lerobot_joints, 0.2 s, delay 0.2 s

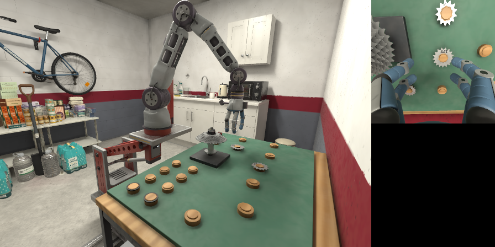R joints -18 18 124 0 37 -71, 701 136 136, 0 0 -100, 1 100 0, 71, tips 19 -44 147, 18 43 147, -18 44 147, -18 -43 147. Torso joints 391. Camera 994 -657 359, -59 77 -24, 80 61 1
{"j1.pos": -18.4, "j2.pos": 18.4, "j3.pos": 124.0, "j4.pos": -0.5, "j5.pos": 37.5, "j6.pos": -70.8, "grip.pos": 57, "thumb_x.pos": 18.6, "thumb_y.pos": -44.0, "thumb_z.pos": 146.8, "index_x.pos": 18.4, "index_y.pos": 43.4, "index_z.pos": 146.7, "middle_x.pos": -18.4, "middle_y.pos": 43.5, "middle_z.pos": 147.0, "ring_x.pos": -18.4, "ring_y.pos": -43.3, "ring_z.pos": 146.7, "t1.pos": 390.8}

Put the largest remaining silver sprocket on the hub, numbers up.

{"j1.pos": -21.9, "j2.pos": 26.6, "j3.pos": 122.5, "j4.pos": 0.0, "j5.pos": 30.5, "j6.pos": -67.7, "grip.pos": 57, "thumb_x.pos": 18.6, "thumb_y.pos": -43.4, "thumb_z.pos": 146.9, "index_x.pos": 18.4, "index_y.pos": 43.0, "index_z.pos": 146.6, "middle_x.pos": -18.4, "middle_y.pos": 43.5, "middle_z.pos": 147.0, "ring_x.pos": -18.4, "ring_y.pos": -43.3, "ring_z.pos": 146.8, "t1.pos": 390.8}
